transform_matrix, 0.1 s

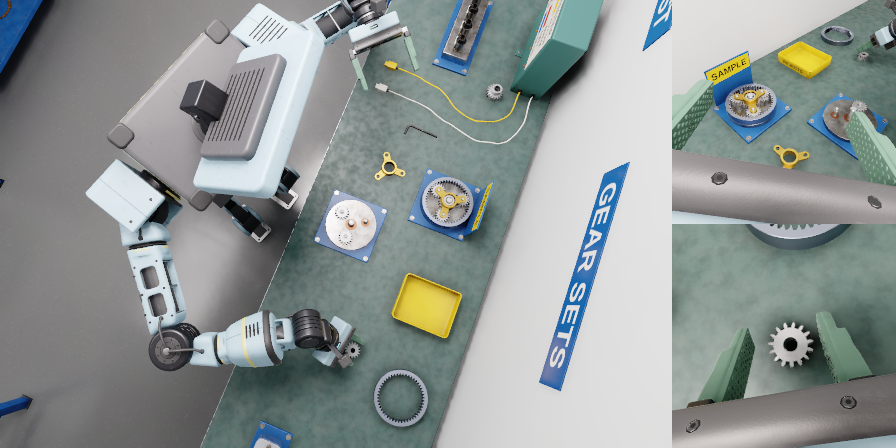R 684 -209 911, 62 8 -78, 14 -99 2, 53. L 345 339 1182, 82 -47 -32, -54 -82 -20, 110. Base. Camera 573 -127 2103, -12 13 -98, 78 63 -1
right matrix: 0.768 0.142 0.625 0.684 0.121 -0.990 0.076 -0.209 0.629 0.017 -0.777 0.911; gripper: 0.053
left matrix: 0.169 -0.541 0.824 0.345 -0.340 -0.817 -0.467 0.339 0.925 -0.201 -0.322 1.182; gripper: 0.110
base: 0.000 0.000 0.000

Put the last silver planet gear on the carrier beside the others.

right matrix: 0.765 0.133 0.630 0.684 0.110 -0.991 0.075 -0.209 0.634 0.012 -0.773 0.907
left matrix: 0.169 -0.541 0.824 0.344 -0.339 -0.817 -0.467 0.339 0.925 -0.201 -0.321 1.182
